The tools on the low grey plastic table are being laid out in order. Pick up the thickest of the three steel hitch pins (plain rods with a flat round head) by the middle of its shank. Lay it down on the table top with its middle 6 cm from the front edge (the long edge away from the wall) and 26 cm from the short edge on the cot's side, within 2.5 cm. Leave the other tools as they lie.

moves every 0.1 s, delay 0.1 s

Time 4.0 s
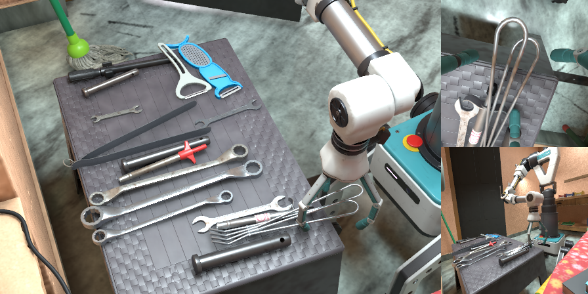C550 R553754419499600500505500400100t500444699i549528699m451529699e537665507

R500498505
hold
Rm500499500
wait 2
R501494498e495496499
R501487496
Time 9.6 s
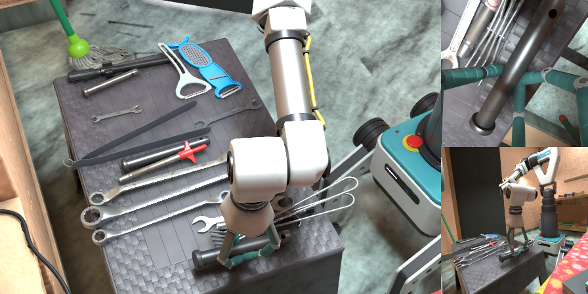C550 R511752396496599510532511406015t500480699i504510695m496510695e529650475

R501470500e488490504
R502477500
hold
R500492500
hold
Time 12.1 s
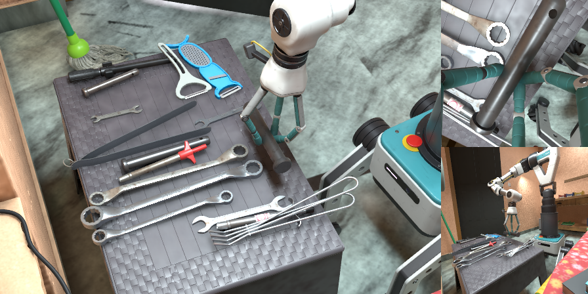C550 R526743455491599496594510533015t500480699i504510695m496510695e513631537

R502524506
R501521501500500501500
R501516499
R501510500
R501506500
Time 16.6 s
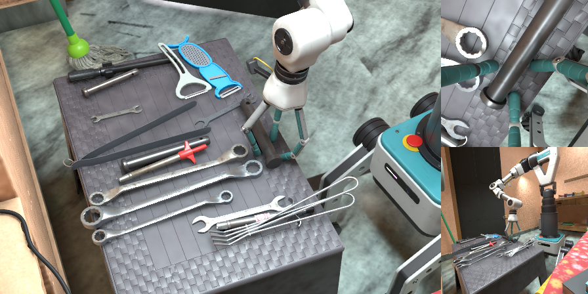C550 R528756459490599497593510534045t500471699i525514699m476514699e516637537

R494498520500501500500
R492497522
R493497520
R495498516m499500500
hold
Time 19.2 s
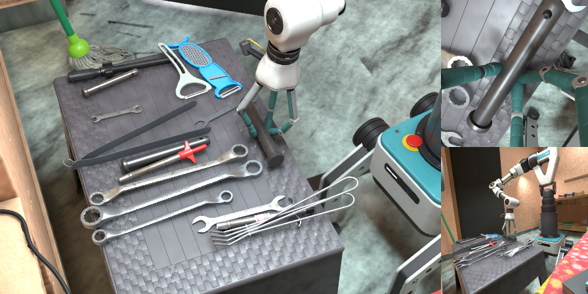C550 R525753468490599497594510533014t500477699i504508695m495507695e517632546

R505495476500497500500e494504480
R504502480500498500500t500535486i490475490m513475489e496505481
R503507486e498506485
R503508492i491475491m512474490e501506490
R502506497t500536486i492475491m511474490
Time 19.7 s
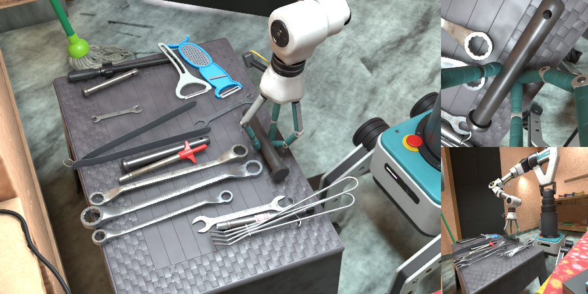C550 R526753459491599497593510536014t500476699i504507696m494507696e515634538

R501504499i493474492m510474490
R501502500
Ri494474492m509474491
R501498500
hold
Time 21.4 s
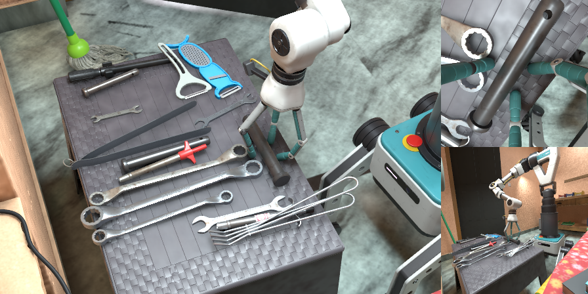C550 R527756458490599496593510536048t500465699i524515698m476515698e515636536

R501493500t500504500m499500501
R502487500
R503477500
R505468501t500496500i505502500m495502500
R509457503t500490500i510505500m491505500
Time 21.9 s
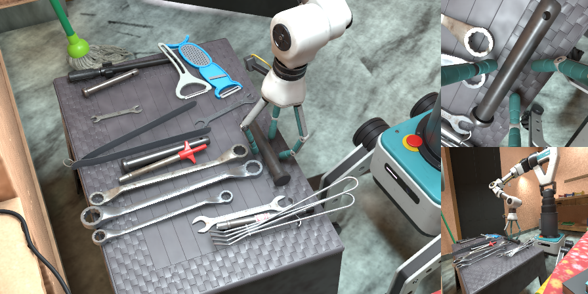C550 R527752458490599496593510536048t500469699i526516699m474515700e515635537

R515450506t500485500i514507500m487508500
R522447508m490506500
R527452509t500494500
R527462509
R524474508
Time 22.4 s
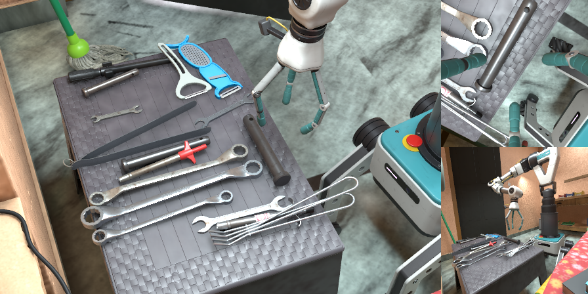C550 R534732461490599496593511536079t500454699i540523699m460523700e514627544

R515486506
hold
R503498500
hold
hold
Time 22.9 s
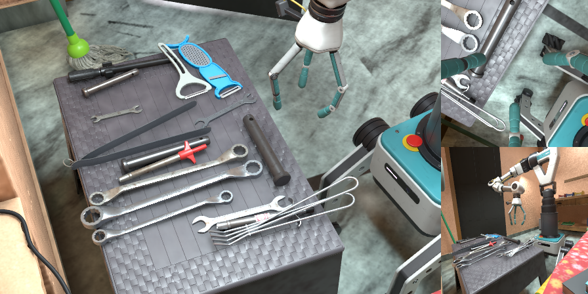C550 R540725463490599496593511536080t500453699i540523699m460523699e514627546

hold
hold
hold
hold
hold
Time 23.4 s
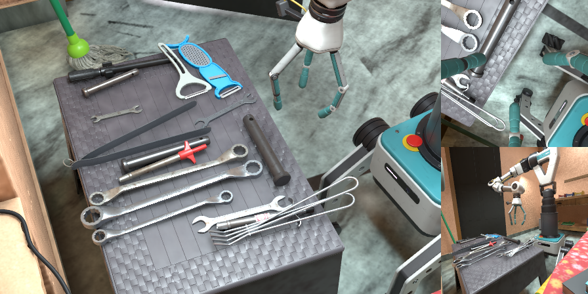C550 R540725463490599496593510536080t500453699i540523699m460523699e514627546

hold
hold
hold
hold
hold
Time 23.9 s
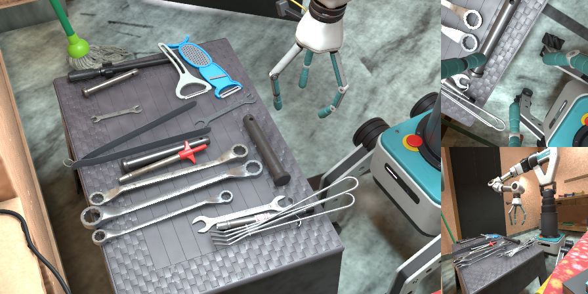C550 R540725463490599496593510536080t500453699i540523699m460523699e514627546

done
